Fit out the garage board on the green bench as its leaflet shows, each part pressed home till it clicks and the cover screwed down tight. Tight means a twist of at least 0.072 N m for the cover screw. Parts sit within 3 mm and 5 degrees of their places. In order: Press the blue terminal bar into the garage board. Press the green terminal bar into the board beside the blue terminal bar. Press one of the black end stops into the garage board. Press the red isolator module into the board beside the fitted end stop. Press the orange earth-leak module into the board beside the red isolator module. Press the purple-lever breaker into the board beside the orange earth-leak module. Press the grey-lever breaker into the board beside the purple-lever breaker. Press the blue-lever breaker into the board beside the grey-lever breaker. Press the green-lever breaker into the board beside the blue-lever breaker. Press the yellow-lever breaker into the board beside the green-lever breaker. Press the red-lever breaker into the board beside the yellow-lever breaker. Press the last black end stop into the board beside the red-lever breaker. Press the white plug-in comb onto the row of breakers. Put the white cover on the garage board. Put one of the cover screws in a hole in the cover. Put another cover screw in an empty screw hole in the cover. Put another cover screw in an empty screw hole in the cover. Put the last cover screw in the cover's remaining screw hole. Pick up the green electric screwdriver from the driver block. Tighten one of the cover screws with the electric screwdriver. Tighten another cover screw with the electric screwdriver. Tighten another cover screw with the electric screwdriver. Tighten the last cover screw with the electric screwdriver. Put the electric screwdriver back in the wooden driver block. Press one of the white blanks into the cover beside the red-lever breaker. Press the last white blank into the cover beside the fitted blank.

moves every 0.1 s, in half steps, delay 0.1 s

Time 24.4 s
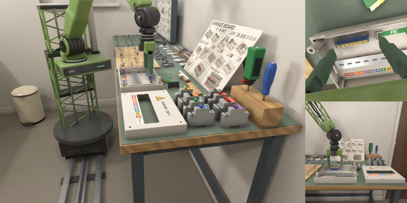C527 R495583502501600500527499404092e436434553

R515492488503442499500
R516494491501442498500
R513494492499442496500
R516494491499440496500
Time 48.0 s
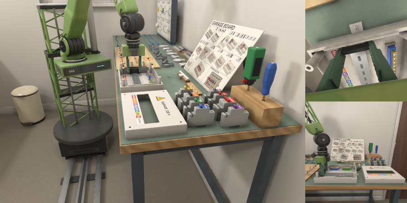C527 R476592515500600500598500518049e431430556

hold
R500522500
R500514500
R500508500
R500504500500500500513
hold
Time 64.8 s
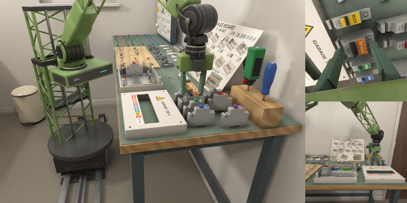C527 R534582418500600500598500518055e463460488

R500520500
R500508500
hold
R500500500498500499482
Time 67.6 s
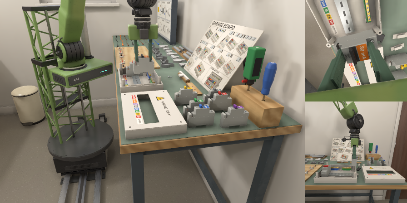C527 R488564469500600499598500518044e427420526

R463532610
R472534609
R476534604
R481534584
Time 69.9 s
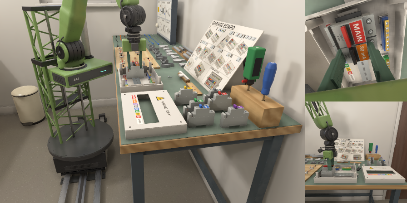C527 R478583503500600500598500518044e432419535

R503508499
R503504499500498500511
hold
hold
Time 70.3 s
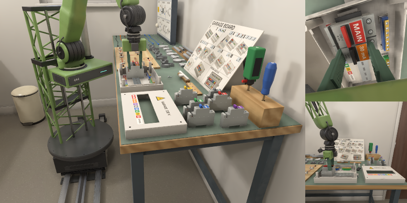C527 R478583503500600500598500518050e432419536

R500504500500500500500
hold
hold
R500490500
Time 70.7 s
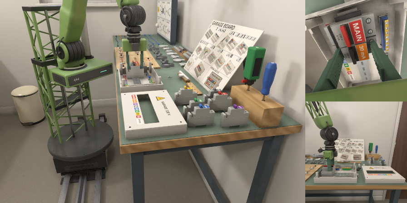C527 R478583502500600500598500518055e432419535

R500476500
R505462493
R516460480
R534466457
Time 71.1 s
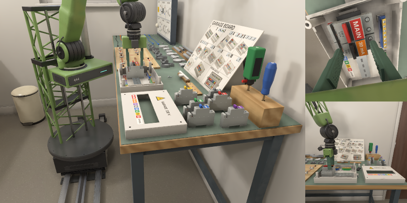C527 R479578502500600500598500518055e429417538

R553476434
R566488415
R571494406
R574498405
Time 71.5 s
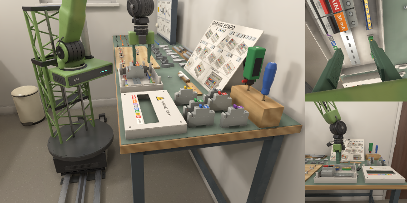C527 R491572486500600500598500518055e434421530

R574500405
R574500405
R574502405
R576504406
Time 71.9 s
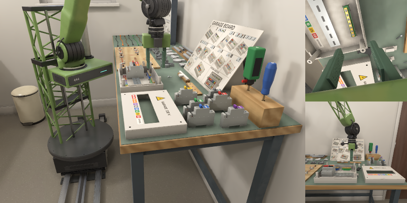C527 R507572465499600500598500518055e445431517

R574504403
R574506405
R574506405
R576506406
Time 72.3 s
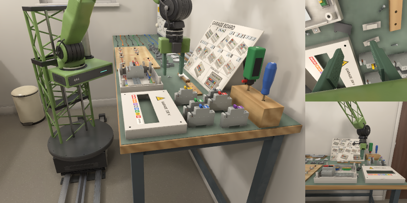C527 R524573444499600500598501518055e455443504

R574506405
R574506405
R574506405
R574506405
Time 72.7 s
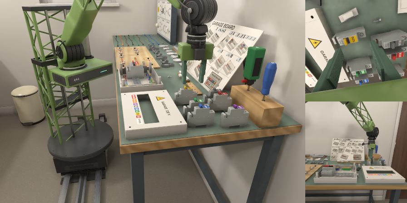C527 R538573426499600500598501518055e464455494

R574506405
R572508409
R569506414
R558506427
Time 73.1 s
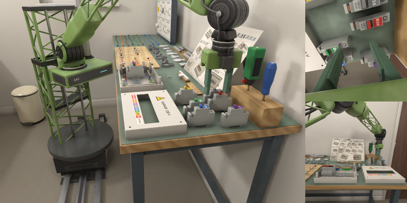C527 R556575403499600500598501518055e477482478

R546506442
R530502462
R519502477
R508500490
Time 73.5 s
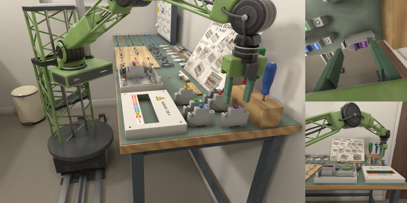C527 R565575392500600500598500518055e483497471

R503502497
hold
hold
R500510500
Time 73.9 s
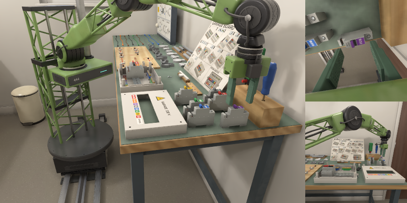C527 R565575391500600500598500518055e483497471

R499522502500502500500
R499534502
R499536502
R500530500
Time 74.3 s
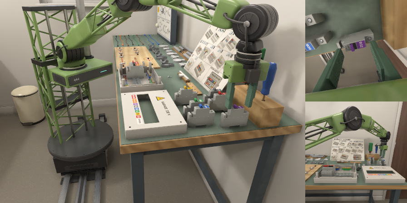C527 R565581391500600500598500517055e484498471

R500520500
R500510500
hold
R500500500501500498482
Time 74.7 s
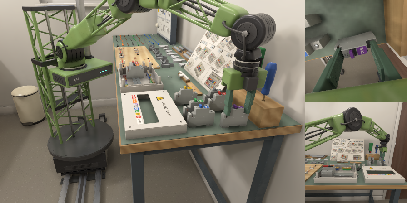C527 R565584391500600500598500517055e484499470

hold
R498500499500500500500
R500502500
hold
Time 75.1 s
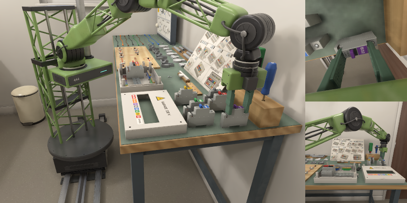C527 R565584391501600500598499517045e483499470

hold
R500502500500500500492
hold
hold
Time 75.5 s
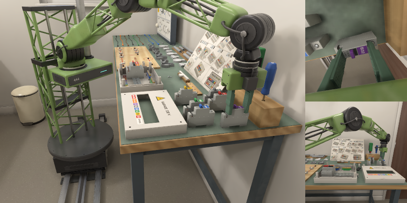C527 R565584391501600500598499517044e483499470

hold
hold
R500484500
R499464502
R492430510
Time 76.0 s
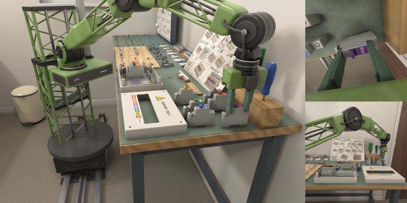C527 R565581392501600500598499517044e483498471

R482408521
R464406542
R451422559
R441440570
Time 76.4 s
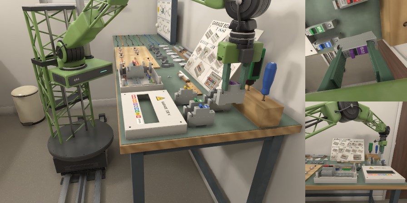C527 R558562400501600500598499517044e475478479

R434460579
R430474585
R424484594
R420494599
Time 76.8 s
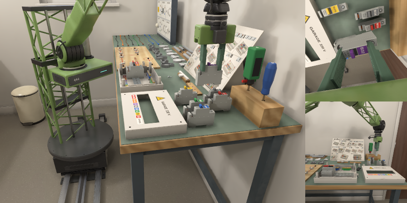C527 R543556419501600500598499517044e462455494

R418502600501500503500
R419510598
R419516598
R419518598
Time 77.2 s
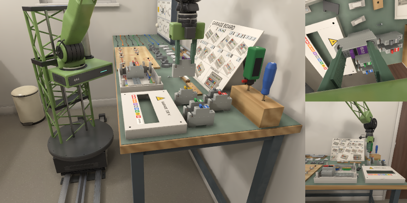C527 R524559441500600500598500517044e450438508

R419520597
R421522597
R421524597
R421524597
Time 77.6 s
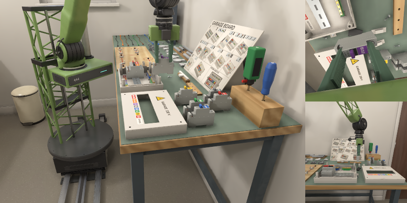C527 R506564462500600500598500517044e439427521

R419526597
R422530595
R425532592
R433534582
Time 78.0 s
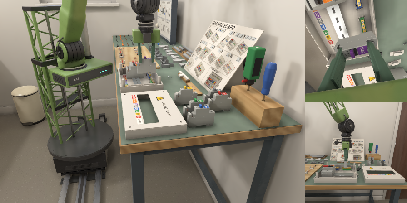C527 R489570483500600500598500517044e430419531

R445536565
R463536544
R481532523
R493522508
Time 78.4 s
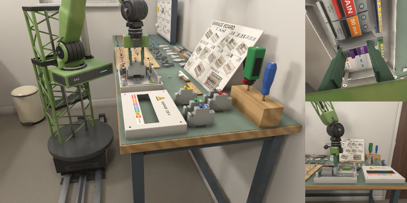C527 R480578494500600500598500517044e430419533

R499508502500498500500
R500500500
hold
hold
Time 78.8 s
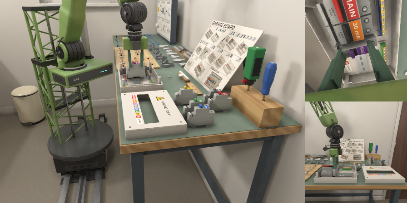C527 R480579494500600500598500518044e430419533

R497506503
R496516505502502501500
R496522505
R499522502
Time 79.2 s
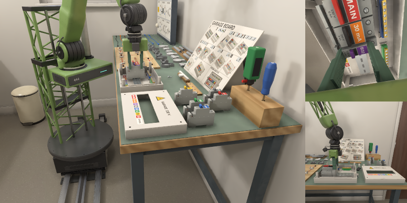C527 R479582495500600501598500517044e432420531

R500520500
R500526500
hold
R501528498
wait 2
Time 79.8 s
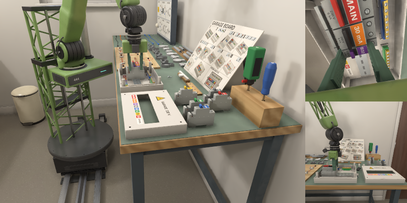C527 R479583495500600501598500517044e433420531

R500520500
R500514500
R501508498
R501504498500500500511
R501502498
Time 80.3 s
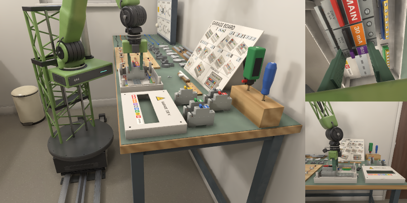C527 R479583495500600501598499517047e432420531

hold
hold
R500502500
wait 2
R500488500
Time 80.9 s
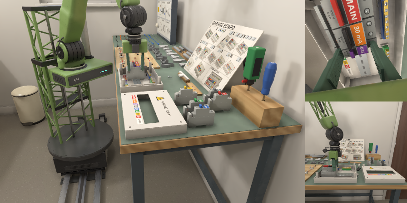C527 R479583495500600501599500517055e433420531

R503472499
R509460493
R519458483
R544466460
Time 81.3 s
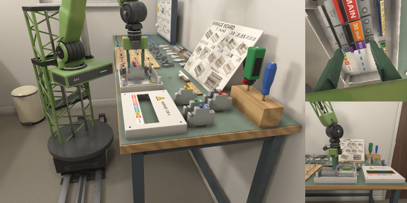C527 R481576494500600501598500517055e428418534

R568478439
R584490426
R587492421
R593500418
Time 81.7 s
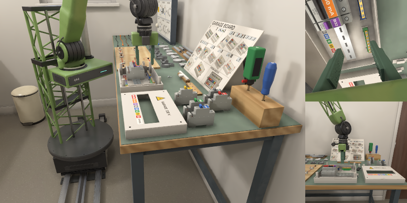C527 R496572480500600501598500517055e437424526

R593504418
R593506418498502499500
R591506418
R593508418
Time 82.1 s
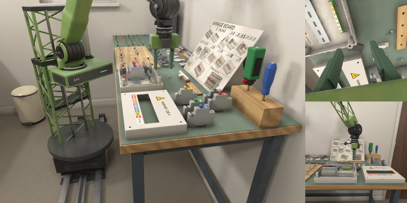C527 R516572462500600501599500517055e450435515

R593508418
R593508418
R592508420
R589508421
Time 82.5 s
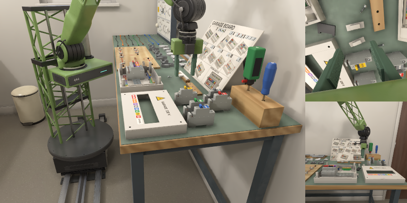C527 R537573444500600501599500516055e464449503

R586508424498502499500
R573506437
R558506450
R539504467
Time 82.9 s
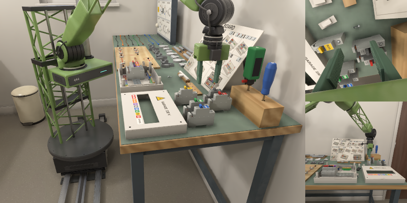C527 R552575430499600500599501515055e472461496

R524504479
R512500491
hold
hold
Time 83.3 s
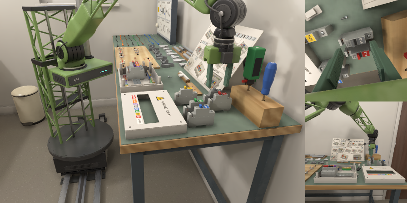C527 R558575425500600500599500516055e476467493

R499510504
R498522506
R499532504
R499538502
